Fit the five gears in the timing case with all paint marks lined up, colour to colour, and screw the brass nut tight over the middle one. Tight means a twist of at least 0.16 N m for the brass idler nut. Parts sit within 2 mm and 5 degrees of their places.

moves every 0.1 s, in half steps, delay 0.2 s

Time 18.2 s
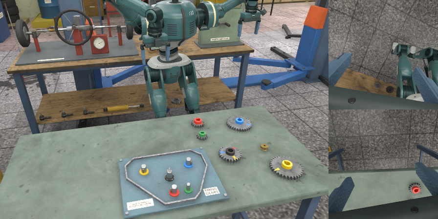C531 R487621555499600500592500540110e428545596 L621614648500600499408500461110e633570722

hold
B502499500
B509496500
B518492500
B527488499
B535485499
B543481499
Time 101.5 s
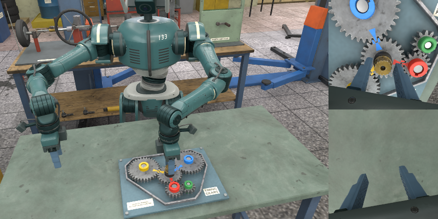C531 R408657422500600500472500596056e376609490 L503667422500600500531500405038e550609481

L500500500500384500500
L498500501500384500500
L500500500498382501500
L500500500497384499500
L500500500500384500500
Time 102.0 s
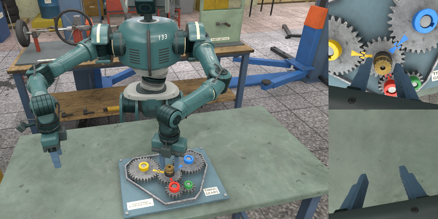C531 R408657422500600500472500596056e376609490 L503666422500600500600500492038e550610481

L500500500500384500500
L500500500500386500500
L500500500498384501500
L500500500497384499500
L500500500500384500500
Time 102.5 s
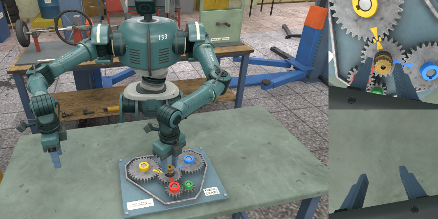C531 R408657422500600500472500596056e376609490 L503666422500600500564500577038e549612481

L500500500500390500500
L500500500500432500500
L498500501500474500500
hold
hold
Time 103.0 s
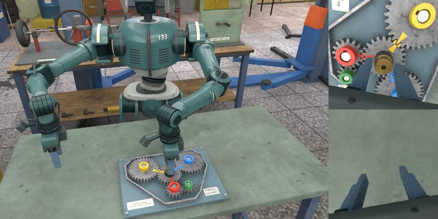C531 R408657422500600500472500596056e376609490 L503666422500600500485500599038e549613481

L500500500500500500462
hold
hold
hold
L500500500500510500500
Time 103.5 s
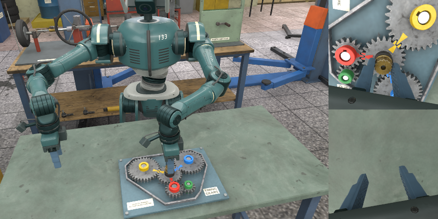C531 R408657422500600500472500596056e376609490 L503667422500600500484500599029e549613481

L500500500500550500500
L500500500500594500500
L500500500502616499500
L500500500502622499500
L500500500502622499500
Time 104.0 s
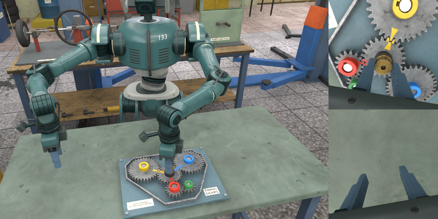C531 R408657422500600500472500596056e376609490 L503667422500600500540500592028e549612481

L501500502502622499500
L501500502502620499500
L501500502504622498500
L501500502504622498500
L501500502501622497500
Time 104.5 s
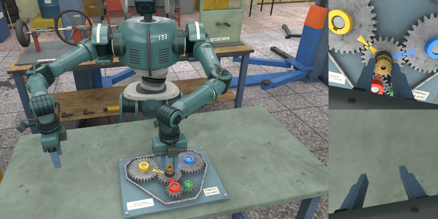C531 R408657422500600500472500596056e376609490 L502667422499600500600501503028e550610481

L501500502501620497500
L501500502502622499500
L501500502502622499500
L501500502502622499500
L501502502502620499500
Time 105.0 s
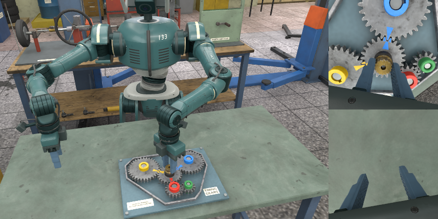C531 R407657422500600500472500596056e376609490 L502667422500600500556500417028e550609481

L503502501502620499500
L503502501502622499500
L503502501502622499500
L501502502502624499500
L501502502502622499500
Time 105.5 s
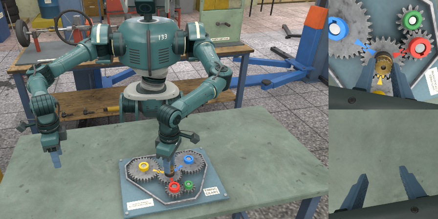C531 R407657422500600500472500596056e376609490 L502667422499600499451499413028e550607480

L501502502504612498500
L501502502503598496500
L500502500501572497500
L500502500501548497500
L500500500501524497500
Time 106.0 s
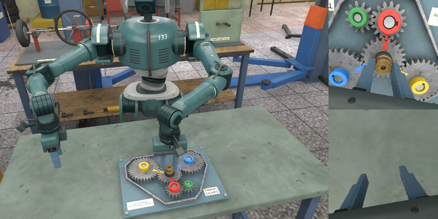C531 R408657422500600500472500596056e376609490 L502667422499600500400499494028e550606480

hold
hold
L500500500499500498510
hold
hold
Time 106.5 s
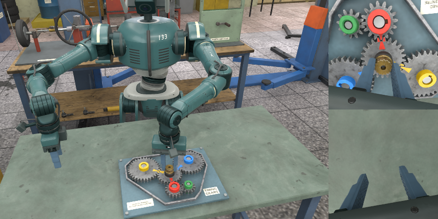C531 R408657422500600500472500596056e376609490 L502667422499600500400499510029e550606480

L500500500
L500500500500500500461
hold
hold
hold
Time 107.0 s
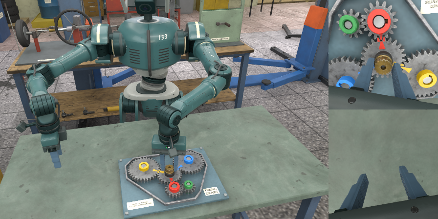C531 R408657422500600500472500596056e376609490 L502667422500600500400500510029e550606480

hold
L500500500500506500500
L500500500500510500500
L500500500500514500500
L500500500500514500500
L500500500500510500500
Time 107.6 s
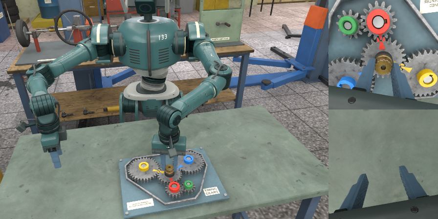C531 R408657422500600500472500596056e376609490 L502667422500600500401500514029e550606480

hold
hold
L500500500500504500512
hold
hold
hold
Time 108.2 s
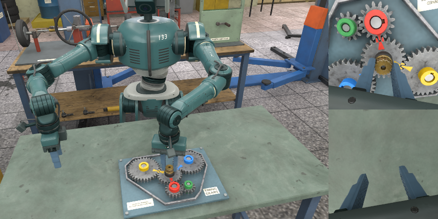C531 R408657422500600500472500596056e376609490 L502667422500600500401500517029e550606480

hold
hold
L500482500500500500536
L500450500
L500416500
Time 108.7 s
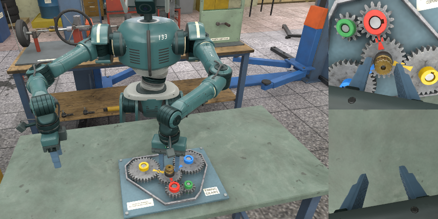C531 R408657422500600500472500596056e376609490 L502667422500600500402500518041e550606480

L500390500
L500394500
L500422500
L500456500
L500482500502500499500
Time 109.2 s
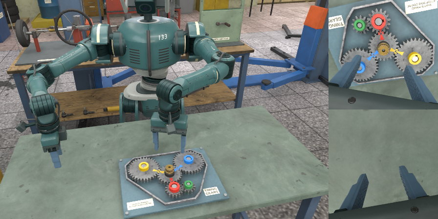C531 R407657422500600500472500596056e376609490 L503642422500600500402500518077e551594480

hold
hold
hold
hold
hold
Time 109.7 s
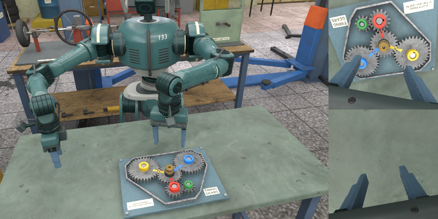C531 R408657422500600500472500596056e376609490 L503639422500600500402500518077e550592480

hold
hold
hold
hold
hold
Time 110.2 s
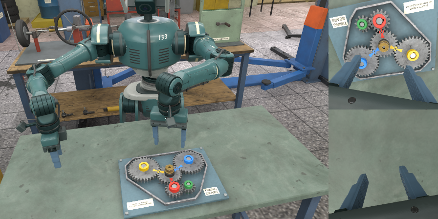C531 R408657422500600500472500596056e376609490 L503639422500600500402500518077e550592480

done
